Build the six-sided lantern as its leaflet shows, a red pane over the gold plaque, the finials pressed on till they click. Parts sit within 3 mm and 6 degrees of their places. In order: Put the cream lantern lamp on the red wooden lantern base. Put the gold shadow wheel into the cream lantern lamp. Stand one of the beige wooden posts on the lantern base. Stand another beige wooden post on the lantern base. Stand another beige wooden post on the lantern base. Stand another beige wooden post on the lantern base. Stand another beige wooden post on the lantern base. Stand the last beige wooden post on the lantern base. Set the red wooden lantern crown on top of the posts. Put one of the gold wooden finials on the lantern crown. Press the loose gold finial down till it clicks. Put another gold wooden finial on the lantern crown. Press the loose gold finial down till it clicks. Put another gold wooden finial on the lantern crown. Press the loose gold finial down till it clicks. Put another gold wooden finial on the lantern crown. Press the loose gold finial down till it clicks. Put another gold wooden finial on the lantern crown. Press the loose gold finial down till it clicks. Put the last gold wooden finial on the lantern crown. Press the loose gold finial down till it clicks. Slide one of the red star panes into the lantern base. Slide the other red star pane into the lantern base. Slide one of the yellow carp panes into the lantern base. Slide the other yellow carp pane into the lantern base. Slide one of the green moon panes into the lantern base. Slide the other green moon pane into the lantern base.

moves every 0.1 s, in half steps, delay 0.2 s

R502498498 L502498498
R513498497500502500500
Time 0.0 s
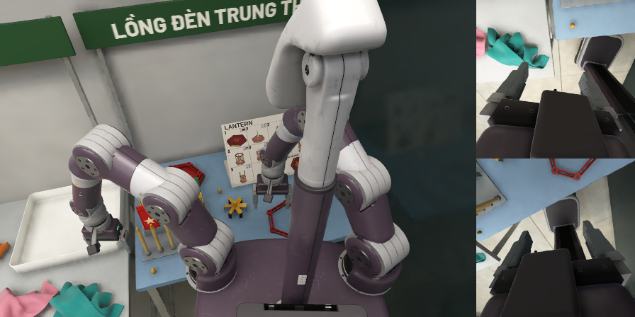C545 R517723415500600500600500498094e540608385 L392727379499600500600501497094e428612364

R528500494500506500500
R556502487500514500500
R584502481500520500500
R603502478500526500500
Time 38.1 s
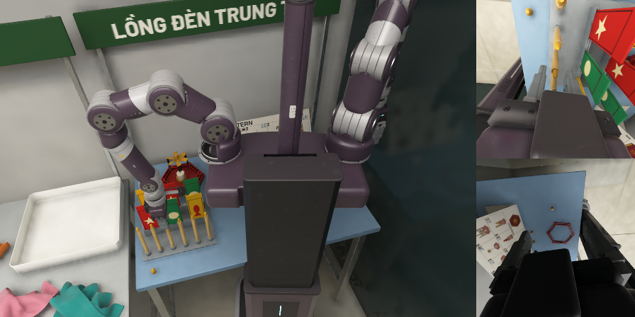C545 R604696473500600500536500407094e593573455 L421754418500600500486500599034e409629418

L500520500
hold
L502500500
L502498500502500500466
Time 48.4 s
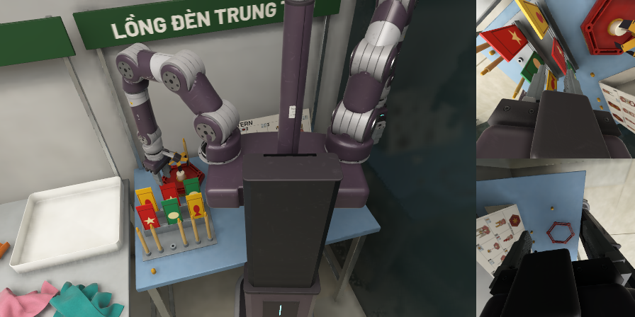C545 R604696473500600500536500407094e594573455 L413738455500600500540500592036e423611451

L489512396500456500500e488514412
Re498502500 L487516397500456500500e488516412
L487518405500458500500
L489520414500464500500
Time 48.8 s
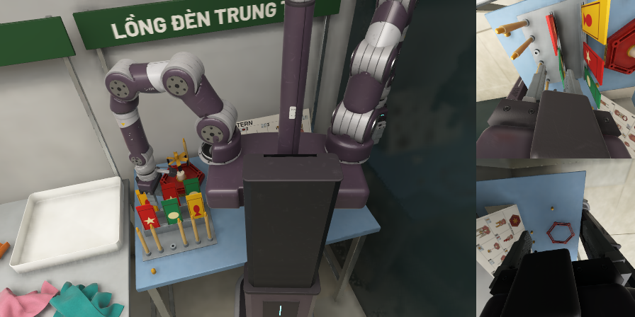C545 R604696473500600500536500407094e594573455 L411740432500600500509500600036e420614431

L492520431500472500500
L494522450500478500500
L497534475
Re500500502 L497546493500496502500e497548493
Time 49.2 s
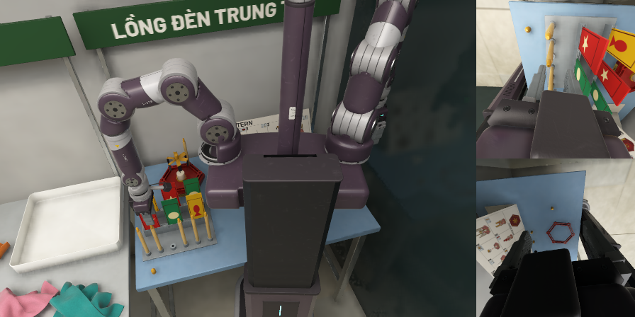C545 R604696472500600500536500407094e594573455 L409744417500600500489500599036e419617420

Re499500504 L500554500e502556498
Re501500504 L500556500e502556500
Re501500504 L500544500e502546500
L502528500500500502464
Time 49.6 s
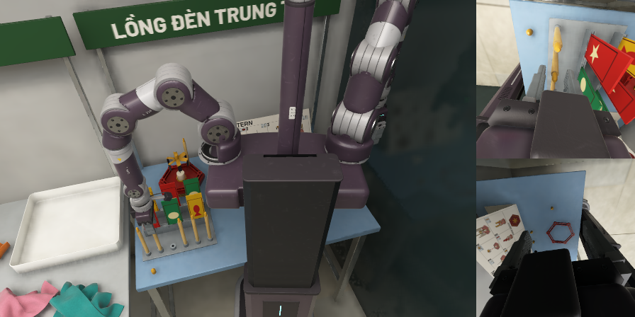C545 R604696473500600500536500407094e594573456 L409756415500600500485500599036e418630417

L502512500
hold
L502498500500500500500
hold
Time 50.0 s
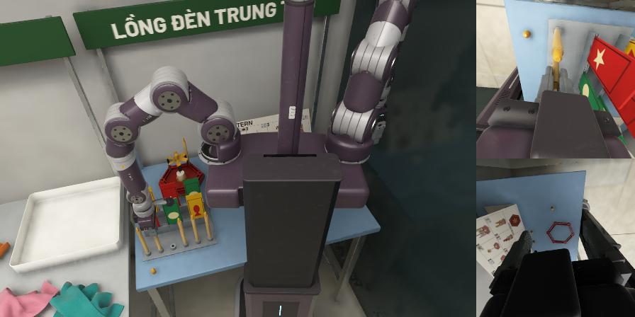C545 R604696473500600500536500407094e594573456 L409760415500600500485500599013e418634417

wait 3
L500500502
hold
hold
L500482500
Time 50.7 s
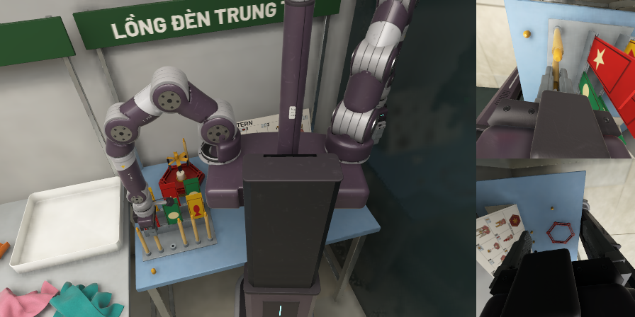C545 R604696472500600500536500407094e594573456 L409760415500600500485500599013e417634417

L500462502
Re500500498 L502434502e502436502
Re501500496 L501412504500502500500e495414503
Re501500496 L500398508500504498500e496400507
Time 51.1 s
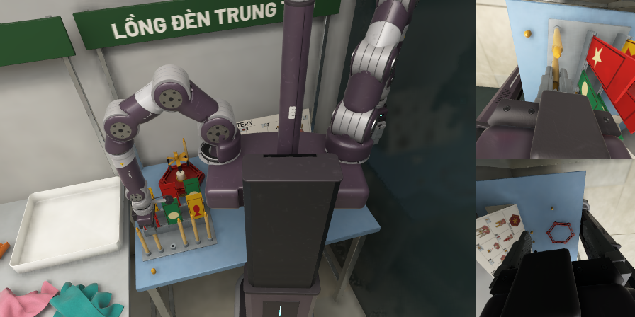C545 R604696473500600500536500407094e594573456 L408755416500600500485500599013e418626417

Re499500496 L500394512500508498500e496396511
Re499500496 L496394520500512498500e494396517
L496398530500514498500
L495406544500520498500
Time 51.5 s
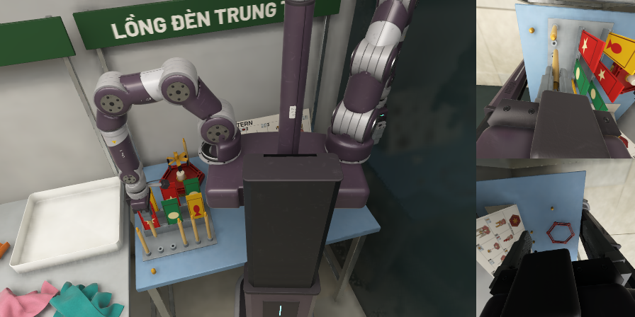C545 R604696473500600500536500407094e594573455 L408733418499600500490500599013e418603420

L496412556500528498500
L493426574500538498500
L490446588500544500500
L486468599502546500500
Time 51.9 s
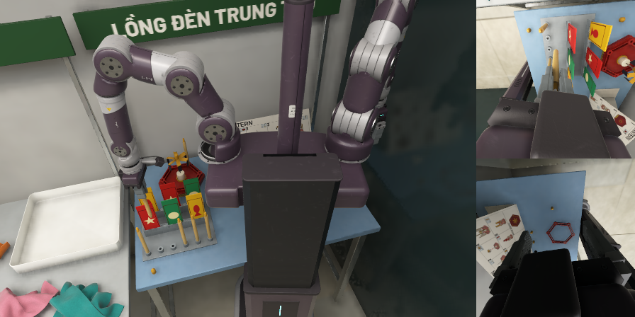C545 R604696473500600500536500407094e594573455 L407715426499600500504500600013e425590427

L484484605502548498500
L484494607502548498500
L484500607502546498500
L484504607502542500500
